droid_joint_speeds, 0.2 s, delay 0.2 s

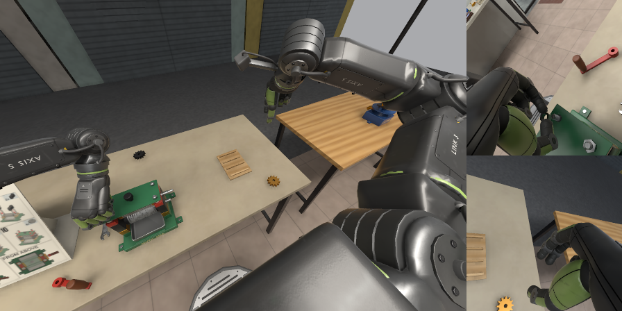R joints 118 71 -91 126 -106 102 -97, 414 -335 1156, 1 1 -100, 82 -57 0, 38, tips 15 21 124, 23 74 125, 6 73 125, -10 40 66, -21 39 59. L joints 101 28 -115 86 -63 105 26, 422 203 975, 1 1 -100, 88 -47 0, 4, tips 18 -31 106, 19 -55 108, 7 -45 65, -10 -41 58, -22 -42 52. Torso joints 454. Base. Head -28 47. Camera 94 -39 1423, 60 -32 -73, -47 -88 0

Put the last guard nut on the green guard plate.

[0.00, 0.00, 0.00, 0.00, 0.00, 0.00, 0.00, 0.61, 0.000, 0.000, 0.000, 0.000, 0.000, 0.000, 0.000, 0.000, 0.000, 0.000, 0.000, 0.000, 0.000, 0.000, 0.000, -0.03, 0.02, 0.00, -0.06, 0.00, 0.01, -0.07, 1.00, 0.000, 0.000, 0.000, 0.000, 0.000, 0.000, 0.000, 0.000, 0.000, 0.000, 0.000, 0.000, 0.000, 0.000, 0.000, 0.000, 0.000, 0.000, 0.00, 0.00, 0.00]
